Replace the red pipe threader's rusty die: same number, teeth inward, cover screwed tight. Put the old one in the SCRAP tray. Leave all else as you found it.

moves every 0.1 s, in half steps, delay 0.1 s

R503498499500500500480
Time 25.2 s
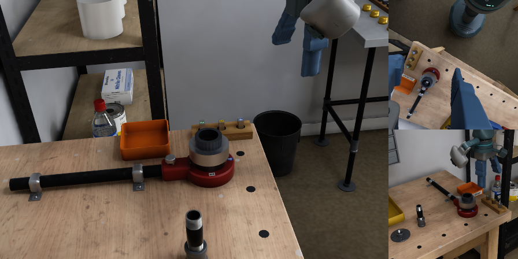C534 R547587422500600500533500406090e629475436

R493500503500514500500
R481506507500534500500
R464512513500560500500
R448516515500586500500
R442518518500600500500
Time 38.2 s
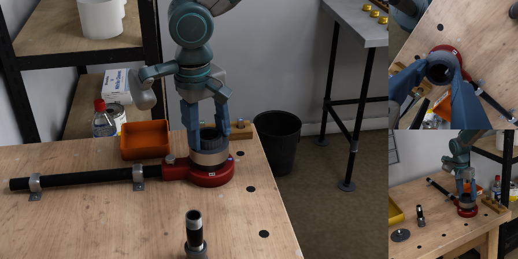C534 R498628427499600500420500439053e578509434

R532496487499380497500
R535496493501380498500
R535496500501380498500
R534496506501380498500
R532496513501382498500
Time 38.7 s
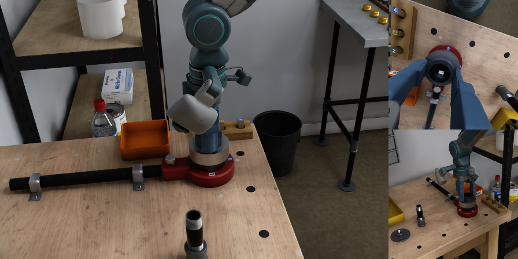C534 R504628424499600500520500402053e581505433

R529496518501382498500
R523496524501380498500
R517496527503380499500
R511496528503380499500
R504496528503380499500
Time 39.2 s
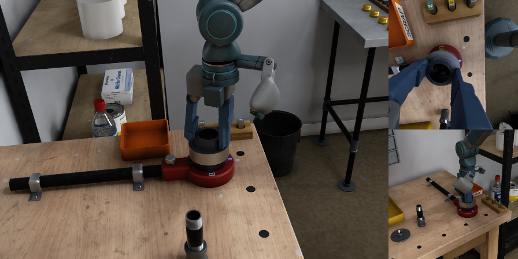C534 R510628428499600499597500475053e584502435

R497496528503380499500
R492496525502384501500
R490496520502404501500
R492496514502430501512
R496496507502462501500
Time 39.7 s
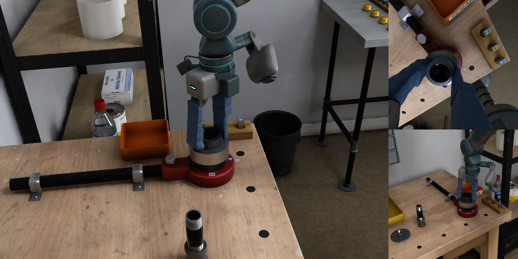C534 R508628435501600499570500572053e583503438

hold
R501498498502498501500
R504498498502504501500
R511498497499528502500
R518496494499556502500
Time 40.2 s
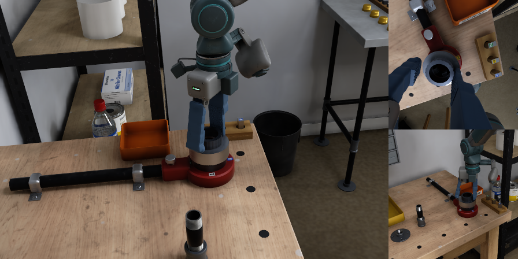C534 R507628436500600500557500582065e582504438

R520496486500586500500
R517498475501608498500
R513498468500618500500
R506498466500620500500
R498496468500620500500
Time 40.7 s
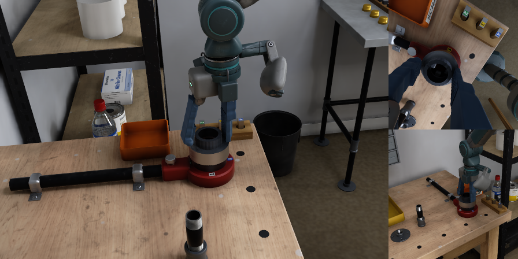C534 R511628431500600500599500515065e584502436

R492498471500620500500
R486498473500620500500
R481498477500620500500
R475496483500620500500
R473496490500620500500
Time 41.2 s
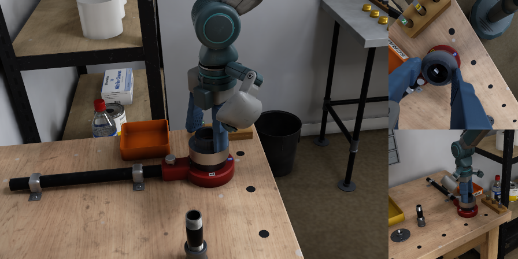C534 R508628424500600500556500417065e582504433

R472498497501618503500
R473498502501618503500
R473496509500620500500
R476498516500620500500
R479498522502620501500
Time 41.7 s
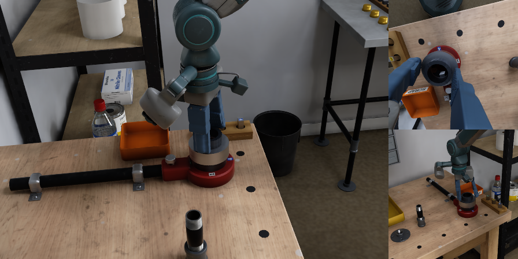C534 R500628424501600500450500413065e578509432

R484496526502618501500
R492496528502618501500
R500498531502620501500
R507498530502620501500
R512496526502616501500
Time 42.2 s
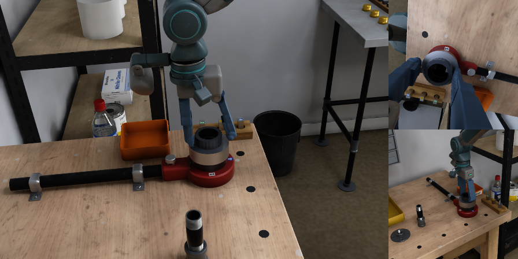C534 R496628431501600500400501506065e576511436

R517496518502596501500
R518498509502572501460
R512498503500540500460
R507496500500512500460
R503496499500500500460
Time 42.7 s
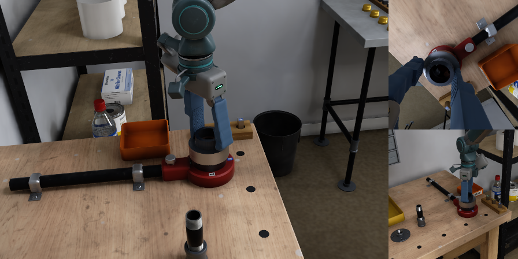C534 R499628435500600500433500575053e578509438

R503496499501498498490
R503496499501500498490
R503496499500500500490
hold
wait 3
R499496494500472500500
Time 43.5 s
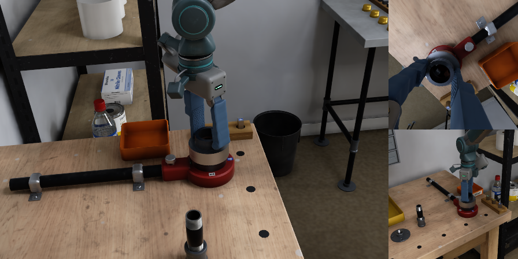C534 R499628435500600500434500575053e578509438

R496496488498442499500
R493496481498412499500
R494496475498392499500
R499496471498382499500
R506496471498382499500
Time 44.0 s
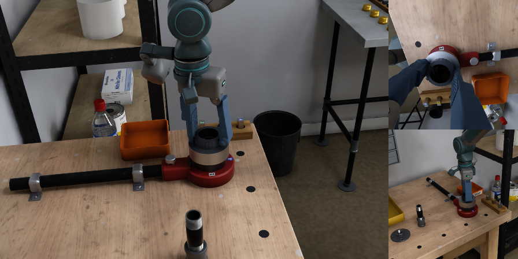C534 R497628432500600500403500524053e577510436

R512496472498382499500
R516496474498382499500
R522496479498382499500
R527496483500382500500
R529496487500380500500
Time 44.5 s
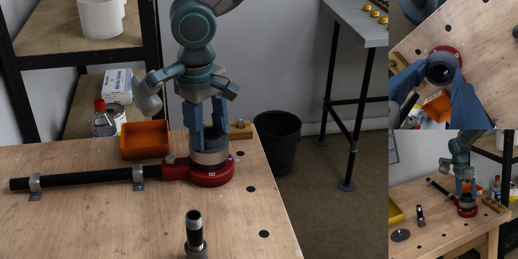C534 R499628425500600500436500423053e578509433

R532498494499380497500
R532498501499382497500
R532498505501382498500
R528498512501382498500
R526498516501382498500
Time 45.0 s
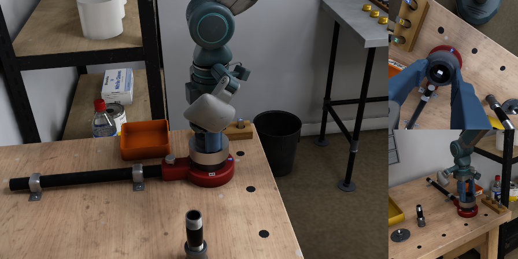C534 R506628424499600500542500409053e582504433

R520498521501382498500
R516498524501382498500
R509498527501382498500
R505498526503382499500
R498498527502382501500
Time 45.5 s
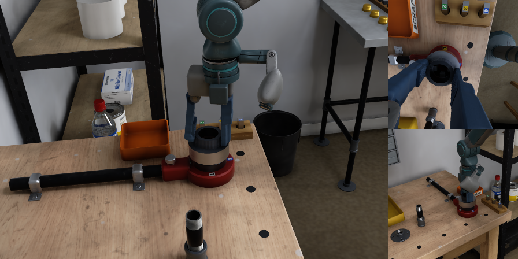C534 R510628430500600499600500497053e584502436

R493498524502384501500
R491498518502402501500
R493498512502428501512
R497498505502460501500
hold
